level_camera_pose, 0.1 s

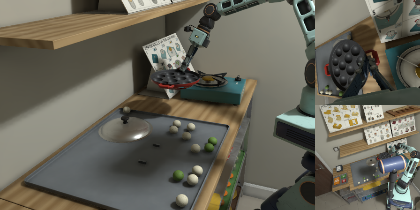R 115 405 1405, -47 87 -14, 34 33 88, 4. Base. Camera 595, -1 39 92, 100 2 0
R529601601453587486534533588004 B500500500

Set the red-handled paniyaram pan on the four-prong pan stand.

R538600612452586485535535587000
